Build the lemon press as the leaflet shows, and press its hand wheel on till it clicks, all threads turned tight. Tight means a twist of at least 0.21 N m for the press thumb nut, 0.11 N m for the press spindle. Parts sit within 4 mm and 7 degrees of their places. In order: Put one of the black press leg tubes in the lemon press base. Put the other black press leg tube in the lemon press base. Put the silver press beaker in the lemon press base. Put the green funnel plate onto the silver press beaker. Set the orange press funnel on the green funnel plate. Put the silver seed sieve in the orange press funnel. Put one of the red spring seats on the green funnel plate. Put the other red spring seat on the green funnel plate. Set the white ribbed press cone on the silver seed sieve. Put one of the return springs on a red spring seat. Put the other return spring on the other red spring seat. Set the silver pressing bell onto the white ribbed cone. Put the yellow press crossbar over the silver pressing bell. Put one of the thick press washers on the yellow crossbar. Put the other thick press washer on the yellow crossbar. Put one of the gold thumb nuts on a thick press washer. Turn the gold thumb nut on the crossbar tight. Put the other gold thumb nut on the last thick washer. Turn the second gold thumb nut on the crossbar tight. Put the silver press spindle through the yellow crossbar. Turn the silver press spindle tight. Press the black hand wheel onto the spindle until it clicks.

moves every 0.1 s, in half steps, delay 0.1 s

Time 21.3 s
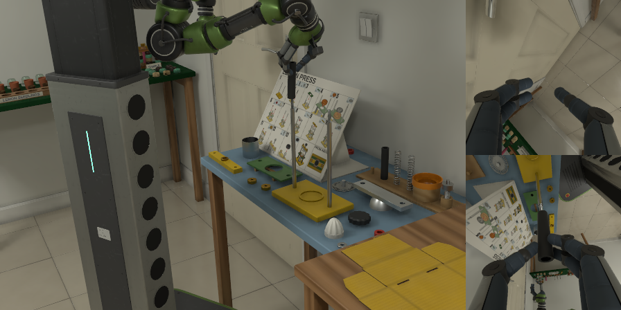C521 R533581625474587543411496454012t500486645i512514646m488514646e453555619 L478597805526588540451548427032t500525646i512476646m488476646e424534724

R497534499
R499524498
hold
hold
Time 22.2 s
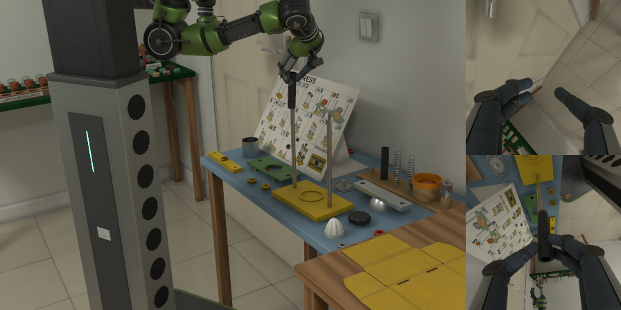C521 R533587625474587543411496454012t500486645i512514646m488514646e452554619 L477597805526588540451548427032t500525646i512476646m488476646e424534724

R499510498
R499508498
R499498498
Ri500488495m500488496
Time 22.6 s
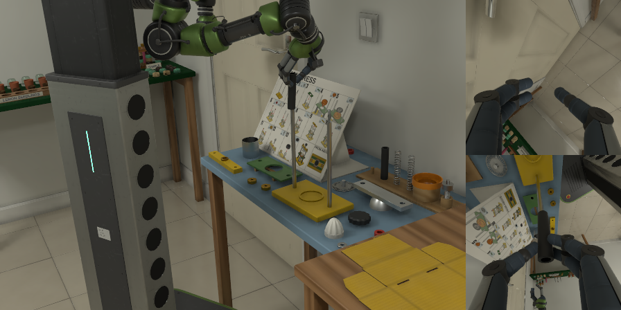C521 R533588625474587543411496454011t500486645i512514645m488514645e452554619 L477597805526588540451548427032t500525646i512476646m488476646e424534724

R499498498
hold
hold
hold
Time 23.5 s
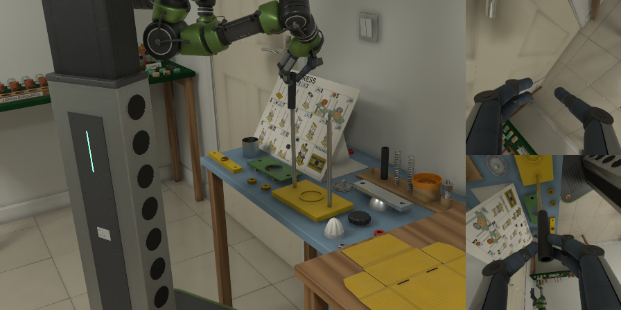C521 R533587625475587542411496454012t500486645i512514645m488514646e451554619 L477597805526588540451548427032t500525646i512476646m488476646e424534724

hold
hold
hold
hold
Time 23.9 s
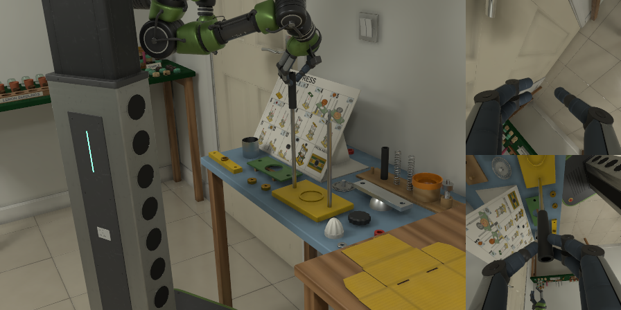C521 R533587625478589541411499455012t500486645i512514645m488514646e449553620 L477597805526588540451548427032t500525646i512476646m488476646e424534724

R501502497
hold
R501506497
R499508498
R499510498
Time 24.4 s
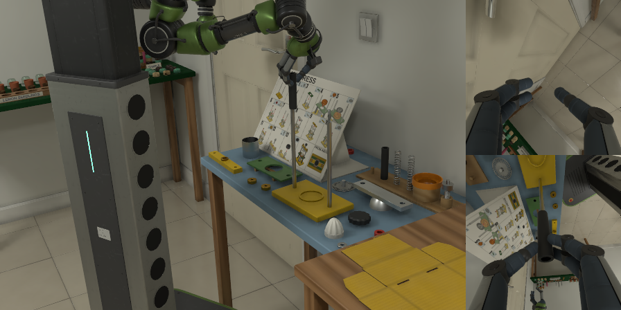C521 R533588625478589541411499455012t500486645i512514645m488514646e449553620 L478597805526588540451548427032t500525646i512476646m488476646e424534724

R499500498
hold
hold
hold
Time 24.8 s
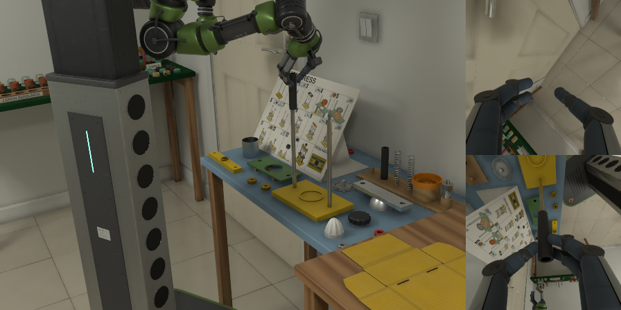C521 R533588625478589541411499455011t500486645i512514645m488514646e449553620 L477597805526588540451548427032t500525646i512476646m488476646e424534724

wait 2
R497496499
R497494499
R497494499499500498500
R499496498
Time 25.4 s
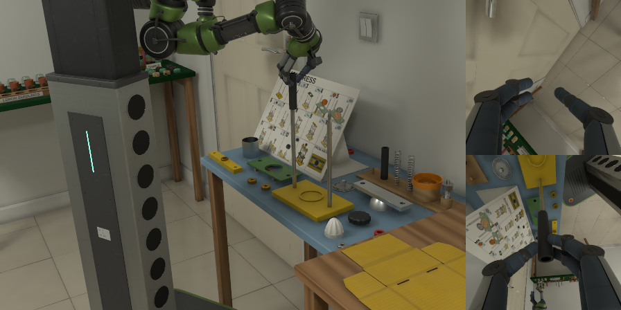C521 R533588625478589541411499455012t500486645i512514645m488514646e449553620 L477597805526588540451548427032t500525646i512476646m488476646e424534724

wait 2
R499500498
hold
R501502497
R501506497
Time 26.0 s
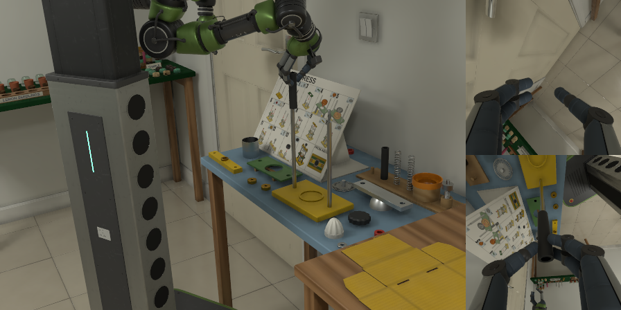C521 R533587625479589541411500455012t500486645i512514645m488514646e449553620 L477597805526588540451548427032t500525646i512476646m488476646e424534724

R501508497
R499510498
R499500498
hold
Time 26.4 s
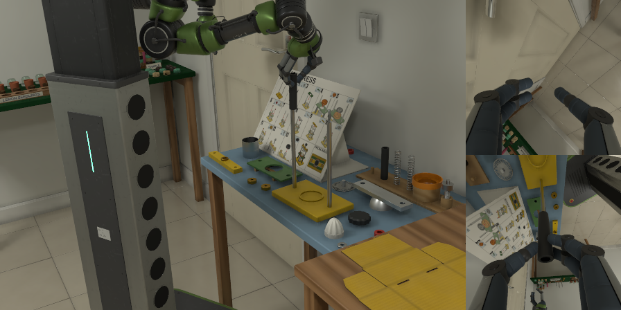C521 R534588625479589541411500455011t500486645i512514645m488514646e449553620 L477597805526588540451548427032t500525646i512476646m488476646e424534724

hold
hold
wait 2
R497496499
R497492499
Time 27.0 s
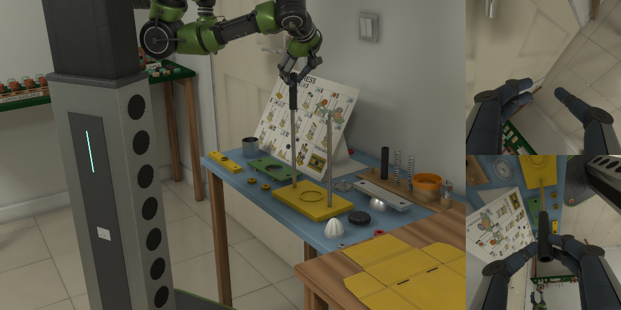C521 R534588625479589541411500454011t500486645i512514645m488514646e449553620 L477597805526588540451548427032t500525646i512476646m488476646e424534724

R495494497499500498500
R492496496499500496500
hold
R493498498499500496500
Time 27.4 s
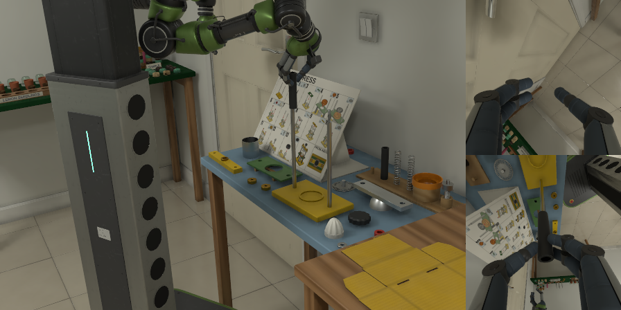C521 R533587625480589540411500454011t500486645i512514645m488514646e448553620 L478597805526588540451548427032t500525646i512476646m488476646e424534724

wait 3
R499500498
hold
R501502497
R501504497499500503500
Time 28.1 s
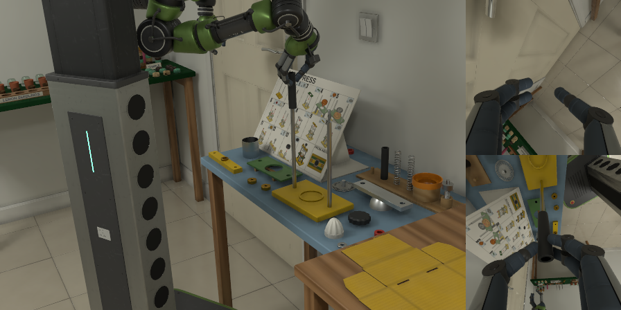C521 R533587625481590540411501454011t500486645i512514645m488514646e447552621 L477597805526588540451548427032t500525646i512476646m488476646e424534724

R501506497
R499508498
R497510499500500500500
R499498498
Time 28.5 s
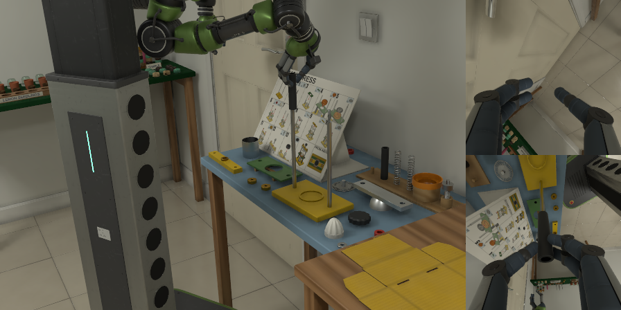C521 R533588625480590539411500454011t500486645i512514645m488514646e448553620 L477597805526588540451548427032t500525646i512476646m488476646e424534724

R497498499
hold
hold
hold
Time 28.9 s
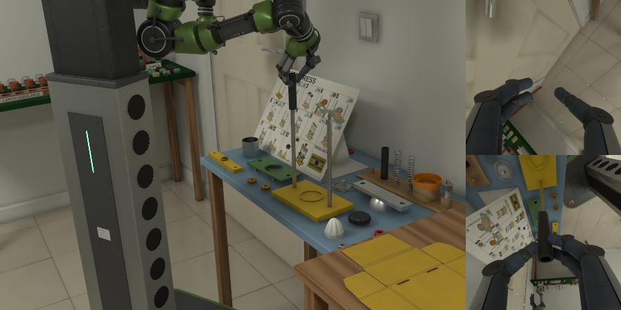C521 R533588625480590539411500454011t500486645i512514645m488514646e447553620 L477597805526588540451548427032t500525646i512476646m488476646e424534724

hold
R497496497m500487495
R499494498
hold
R500498500501500502500
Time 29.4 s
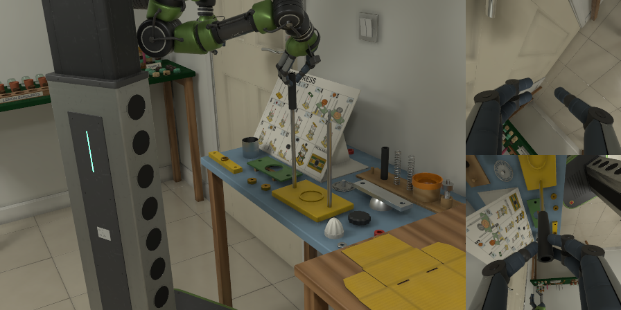C521 R533588625480590539411500454011t500486645i512514645m488514646e447553620 L477597805526588540451548427032t500525646i512476646m488476646e424534724

hold
hold
hold
hold
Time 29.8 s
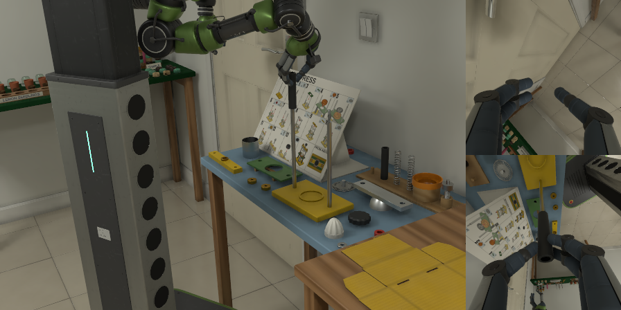C521 R533587625479590540411500455011t500486645i512514645m488514646e448553620 L477597805526588540451548427032t500525646i512476646m488476646e424534724

R500500500502500499500
hold
R500504500
R499506498
R499508498
R499508498
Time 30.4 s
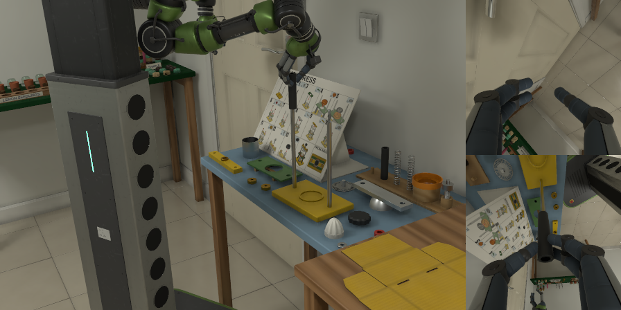C521 R533588625480589540411500455011t500486645i512514645m488514646e448553620 L477597805526588540451548427032t500525646i512476646m488476646e424534724

R499506498
hold
hold
hold
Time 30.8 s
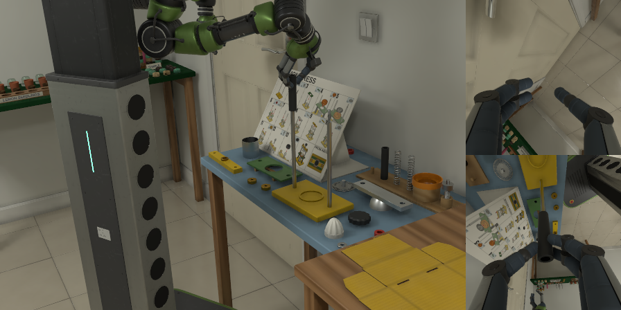C521 R533589625480589540411500454011t500486645i512514645m488514646e448553620 L477597805526588540451548427032t500525646i512476646m488476646e424534724

R497520497
R497540497
R497568497
R499588496
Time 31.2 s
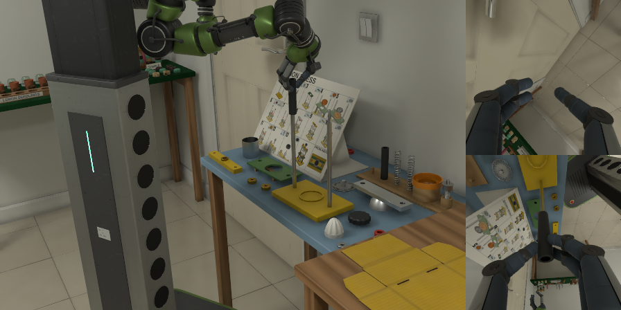C521 R533593625480589540411500454011t500486645i512514645m488514646e447553620 L477597805526588540451548427032t500525646i512476646m488476646e424534724

R499600496
R499606496
R499608496
R499610496
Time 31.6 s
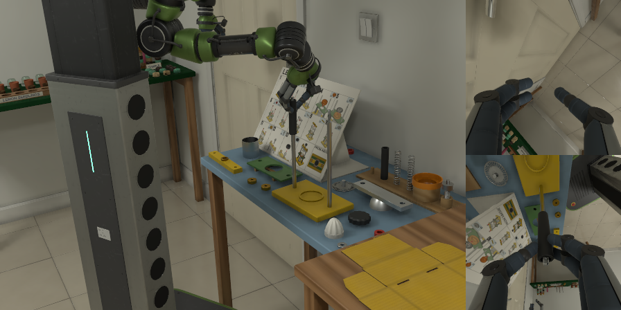C521 R533607625479589541411500454011t500486645i512514645m488514646e447552620 L477597805526588540451548427032t500525646i512476646m488476646e424534724

R501610496
R501608496
R501608496
R501608496
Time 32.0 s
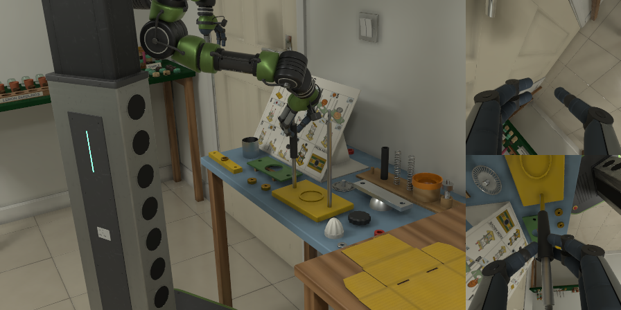C521 R533626625479589541411500454011t500486645i512514645m488514646e449553620 L477597805526588540451548427032t500525646i512476646m488476646e424534724

R499604496
R501596496
R501578496
R501556496
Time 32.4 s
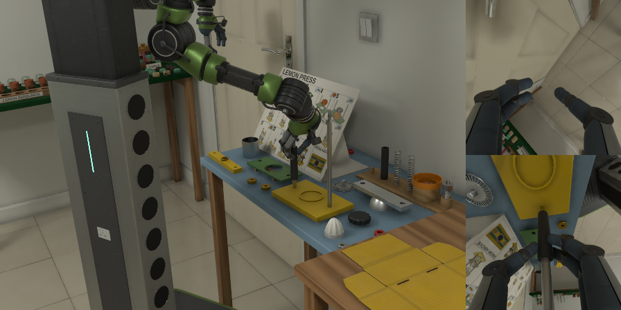C521 R533643625479589541411500454012t500486645i512514645m488514646e454555618 L477597805526588540451548427032t500525646i512476646m488476646e424534724

R501532496
hold
Ri500489496m500487494
hold
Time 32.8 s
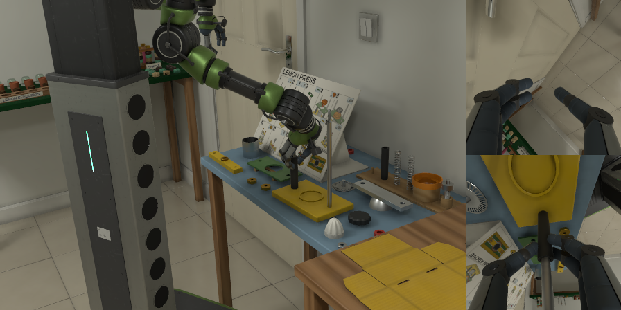C521 R533649625479589540411500455011t500486645i512514645m488514646e457556617 L477597805526588540451548427032t500525646i512476646m488476646e424534724

hold
R499500498
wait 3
Rt500512496i500491497m500489495
R501500496t500505498i500496499m500495498
Rt500499500i500501500m500501500
Rt500498500i500502500m500502500
Rt500497500i500503500m500503500
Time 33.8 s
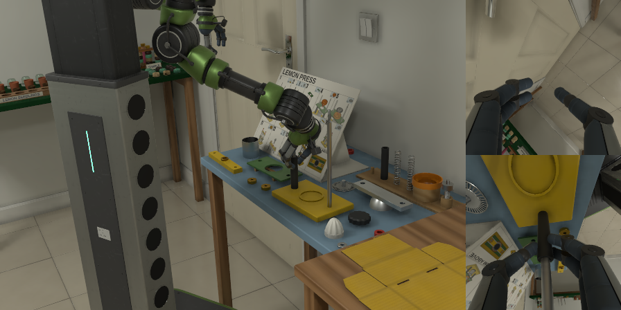C521 R533649625480589540411500455013t500485645i512515646m488515646e457556617 L477597805526588540451548427032t500525646i512476646m488476646e424534724

Rt500497500i500504500m500504500
Rt500490500i500509501m500510500
hold
Ri500506501m500506501
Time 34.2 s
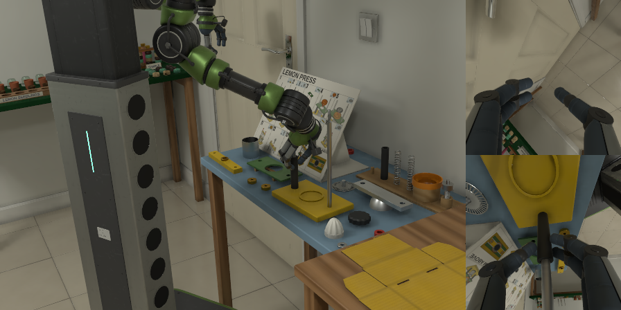C521 R533649625480589540411500455023t500480645i512519646m488520646e457556617 L478597805526588540451548427032t500525646i512476646m488476646e424534724

Ri500503500
R499498498i500502500
R499486492
R501468483
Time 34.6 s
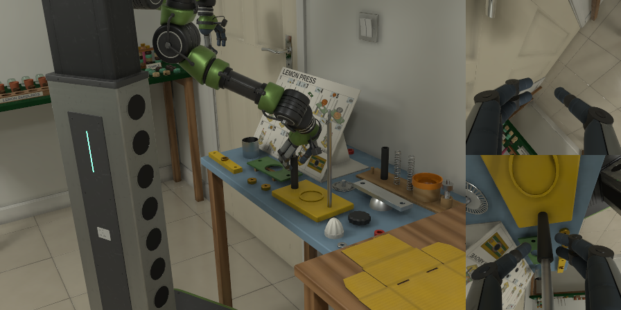C521 R533649625480589540411500455036t500473645i512525646m488526647e457556617 L477597805526588540451548427032t500525646i512476646m488476646e424534724

R502440472499508496500
R499414465497518490500
R499394458493528485500
R504382454488534481500
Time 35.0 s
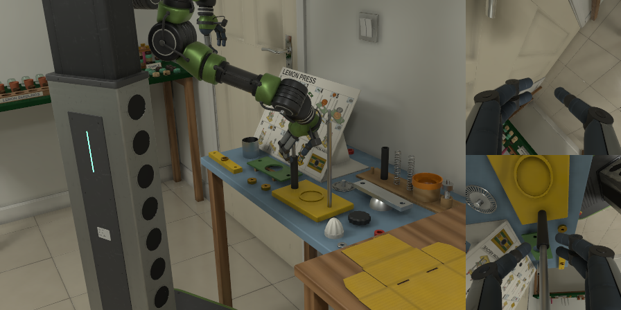C521 R534639620484590540409502459036t500473645i512526646m488526647e454555620 L478597805526588540451548427032t500525646i512476646m488476646e424534724

R520374458486536482500
R539372464483532487500
R566384483485526492500
R594404503489520497500
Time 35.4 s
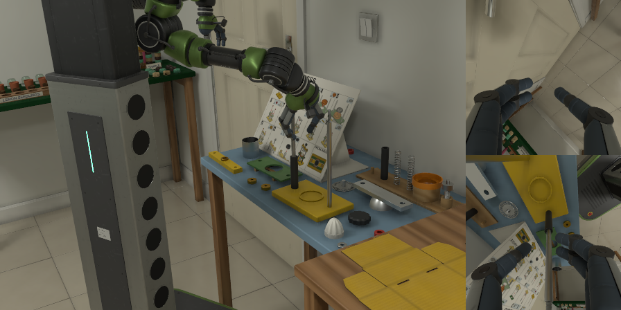C521 R538619614500594534403508476036t500473645i512526646m488526647e445551627 L477597805526588540451548427032t500525646i512476646m488476646e424534724

R617440525496516501500
R631476540502510506500
R634512549506506506500
R630536552509504508500
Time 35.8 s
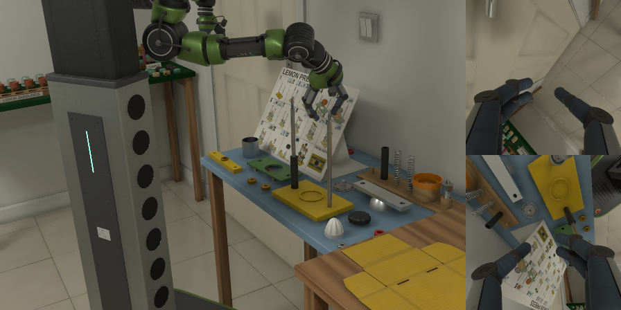C521 R556610618501595531401506484036t500473645i512526646m488526647e451554617 L477597805526588540451548427032t500525646i512476646m488476646e424534724

R626552552513504506500
R624562550514502506500
R621566549514502506500
R620570547514502506500
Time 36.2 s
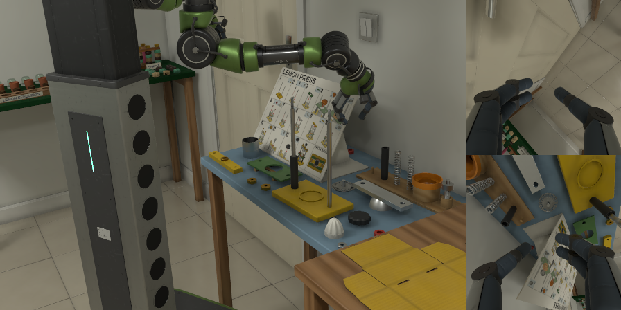C521 R574617625498593537401503486036t500473645i512526646m488526647e472559610 L478597805526588540451548427032t500525646i512476646m488476646e424534724

R617572548514502506500
R613574545516500505500
R590576538
R562572524509500501500
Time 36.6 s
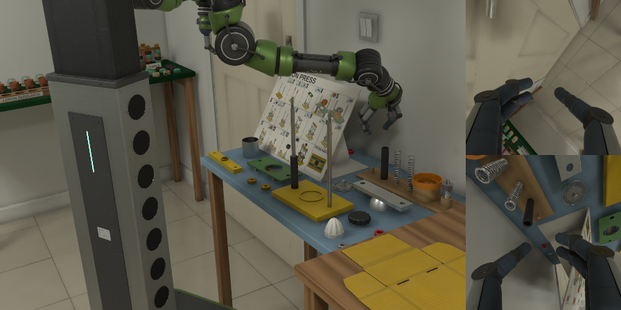C521 R595631635494589545401500486036t500473645i512526646m488526647e495558609 L478597805526588540451548427032t500525646i512476646m488476646e424534724

R532554513
R512530505
hold
hold
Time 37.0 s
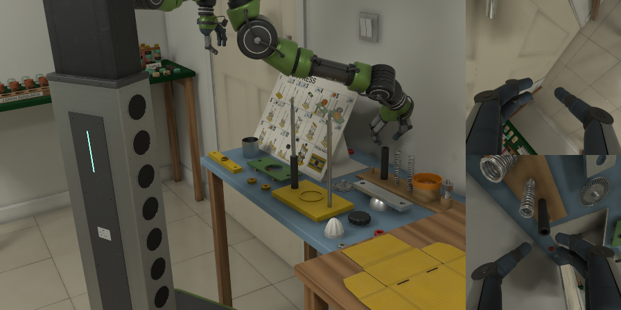C521 R602639637493588548401500486036t500473645i512526646m488526647e508555609 L478597805526588540451548427032t500525646i512476646m488476646e424535724

hold
hold
hold
hold
hold
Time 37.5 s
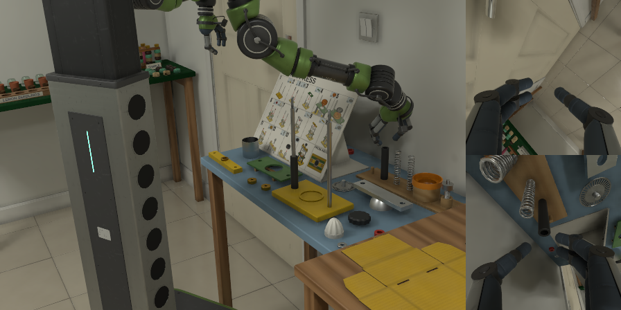C521 R602639637494588548401500486036t500473645i512526646m488526647e509555609 L478597805526588540451548427032t500525646i512476646m488476646e424534724

R496498501
hold
hold
hold
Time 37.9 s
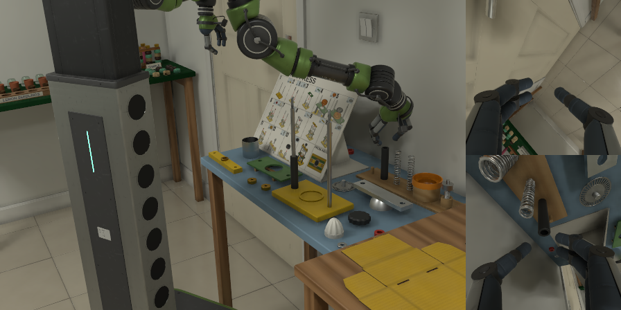C521 R601640637494588548401500486036t500473645i512526646m488526647e509555609 L478597805526588540451548427032t500525646i512476646m488476646e424534724

R497514499
R496530499
R496546499500502500500
R496552499
R496548499
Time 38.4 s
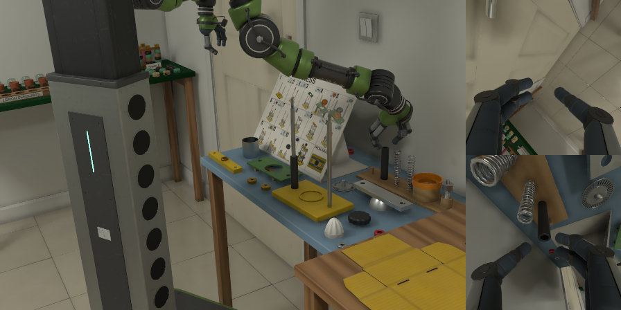C521 R601643637494588548401500487036t500473645i512526646m488526647e511554609 L478597805526588540451548427032t500525646i512476646m488476646e424534724

R497538499
R496524499
R497510499
hold
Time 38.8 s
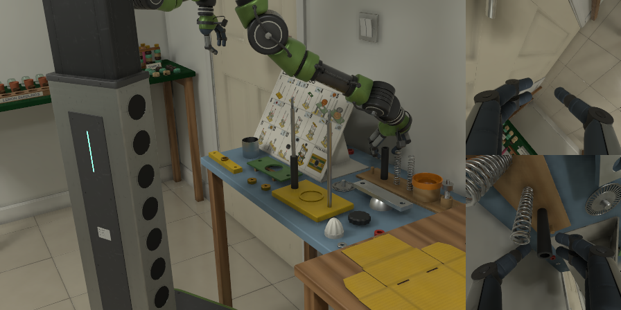C521 R601650637494588548401500487036t500473645i512526646m488526647e516552609 L478597805526588540451548427032t500525646i512476646m488476646e424534724

hold
hold
Rt500505500i500496500m500494500
hold
Ri500496500
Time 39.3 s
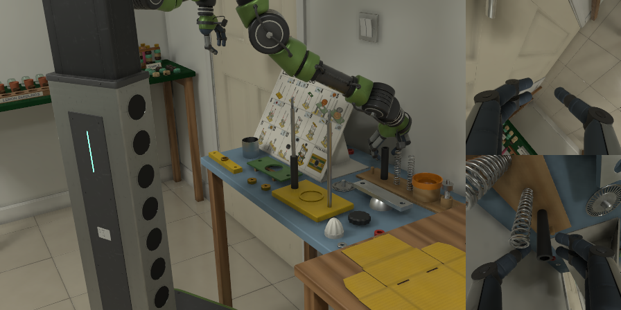C521 R601651637494588548401500487036t500473645i512526646m488526647e516552609 L478597805526588540451548427032t500525646i512476646m488476646e424535724

Rt500505500i500496500m500494500
Rt500505500i500496500m500494500
Ri500496500m500494500
Rt500505500i500496500m500494500
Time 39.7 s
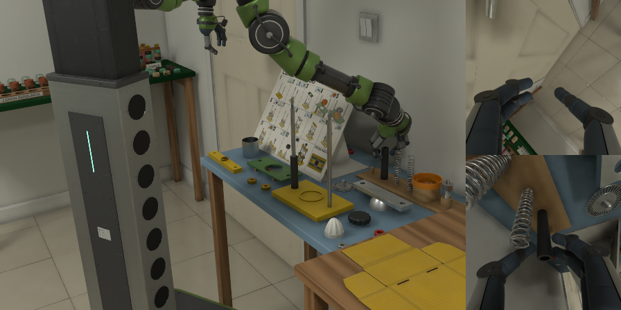C521 R601651637494588548401500487024t500479645i512521646m488519647e516552609 L478597805526588540451548427032t500525646i512476646m488476646e424534724

Rt500505500i500496500m500494500
Rt500499500i500496500m500499499
Rt500499500i500496500m500499499
Ri500495500
